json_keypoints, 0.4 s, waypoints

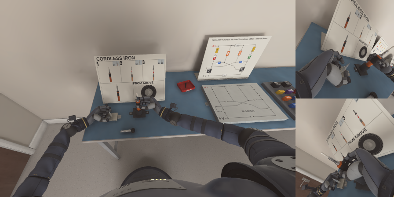R 499 -9 110, 7 100 0, 100 -7 0, 22, tips 15 27 125, 21 63 125, 4 63 125, -13 63 122, -28 70 110. L 493 156 38, -7 -95 -29, -100 8 0, 14, tips 18 -26 106, 17 -67 107, 6 -44 74, -10 -40 66, -21 -39 60. Base. Head -8 53. Camera 123 -10 641, 60 -9 -80, -14 -99 0
{"right": {"points": [490.7, -128.4, 110.2, 478.2, -7.3, 110.3, 520.0, -10.2, 110.4], "thumb": [15.2, 26.5, 124.5], "index": [20.6, 63.5, 125.5], "middle": [4.0, 63.2, 125.3], "ring": [-12.7, 63.0, 122.4], "little": [-27.7, 69.7, 109.6]}, "left": {"points": [501.9, 270.2, 73.0, 476.0, 157.1, 37.9, 510.2, 154.4, 38.0], "thumb": [17.5, -26.2, 106.2], "index": [17.4, -67.5, 107.2], "middle": [6.1, -43.7, 74.4], "ring": [-10.0, -40.2, 66.1], "little": [-21.5, -38.9, 59.9]}, "base": [0.0, 0.0, 0.000], "head": [-0.142, 0.920]}

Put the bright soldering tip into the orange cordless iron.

{"right": {"points": [490.8, -128.4, 110.1, 486.7, -7.8, 110.1, 511.8, -9.6, 110.2], "thumb": [16.0, 40.9, 120.7], "index": [20.6, 56.4, 123.8], "middle": [4.0, 59.1, 124.1], "ring": [-12.7, 60.8, 121.4], "little": [-27.8, 58.2, 109.6]}, "left": {"points": [501.8, 270.1, 71.2, 475.6, 156.8, 37.0, 509.9, 154.1, 36.9], "thumb": [17.1, -26.3, 105.9], "index": [17.4, -67.6, 107.2], "middle": [6.1, -43.8, 74.4], "ring": [-9.9, -40.1, 66.5], "little": [-21.6, -39.0, 60.2]}, "head": [-0.141, 0.918]}
